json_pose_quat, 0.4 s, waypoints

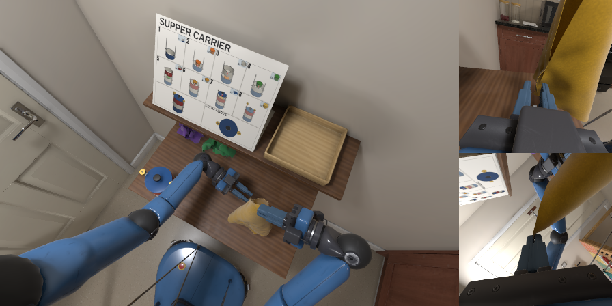R 427 -96 418, 1 95 -31, -55 -26 -80, 2. L 503 -36 163, -13 -97 -21, -99 14 0, 19. Base. Camera 293 -51 1037, 36 17 -92, 47 -88 2
{"right": {"position": [0.427, -0.096, 0.418], "rotation": [0.562, -0.776, 0.233, 0.165], "gripper": 0.002}, "left": {"position": [0.503, -0.036, 0.163], "rotation": [0.474, 0.510, -0.586, 0.415], "gripper": 0.019}, "base": [0.000, 0.000, 0.000]}

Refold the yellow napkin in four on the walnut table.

{"right": {"rotation": [0.563, -0.776, 0.233, 0.164], "gripper": 0.003}, "left": {"position": [0.503, -0.045, 0.163], "rotation": [0.481, 0.508, -0.579, 0.419]}}
